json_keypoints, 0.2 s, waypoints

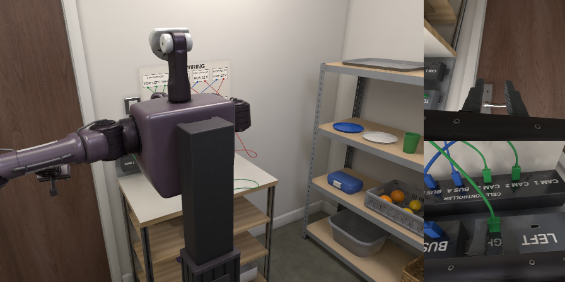R 699 -91 217, 53 -2 -84, 3 100 0, 17. L 484 368 210, 74 -18 -65, 23 97 -1, 31. Base. Camera -783 367 792, 81 -46 -36, -50 -87 -2
{"right": {"points": [635.2, -89.3, 318.0, 698.9, -109.8, 216.7, 700.0, -73.1, 216.6]}, "left": {"points": [395.5, 389.1, 288.0, 490.2, 392.3, 210.1, 478.6, 343.1, 210.4]}, "base": [0.0, 0.0, 0.000]}

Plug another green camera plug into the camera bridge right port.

{"right": {"points": [634.8, -89.0, 317.1, 698.2, -116.6, 215.8, 699.8, -65.9, 215.7]}, "left": {"points": [395.6, 389.1, 288.0, 490.3, 392.4, 210.2, 478.7, 343.2, 210.4]}, "base": [-0.3, 0.0, 0.000]}
